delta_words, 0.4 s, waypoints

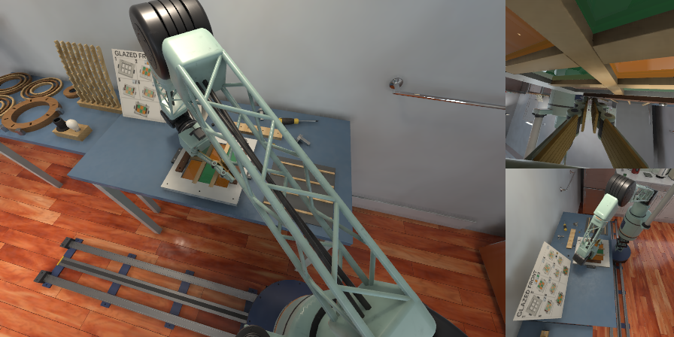R -82 671 431, 68 31 -66, 69 0 72, 9. Base. Camera 1581, 0 82 57, 100 0 0

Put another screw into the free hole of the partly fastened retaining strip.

R up 1 tipaway 0 open 21 B500500500
